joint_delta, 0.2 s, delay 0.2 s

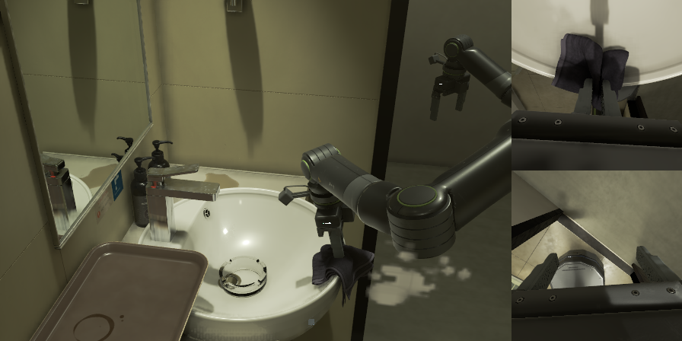R joints 48 11 67 13 -114 8, 641 -234 924, 0 0 -100, 0 -100 0, 110. L joints -13 81 106 89 -88 54, 316 504 929, -17 -15 -97, 67 -75 0, 11. Torso joints 742. Camera -376 1195 1704, 70 -49 -52, -57 -82 0

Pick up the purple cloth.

R500500499500500500500 L619482515415450545495
